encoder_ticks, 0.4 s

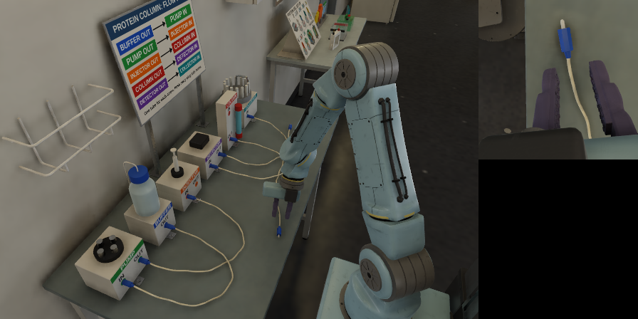R joints 49 29 10 132 -147 -42 25, 339 -166 56, -1 39 -92, 96 27 11, 27. Torso joints 527. Base. Camera 192 491 821, 31 -70 -64, -92 -39 -2
2602,2378,2158,3555,372,1569,2328,27,527,0,0,2048

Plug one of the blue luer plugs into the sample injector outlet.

2601,2385,2161,3559,374,1584,2319,27,527,0,0,2048
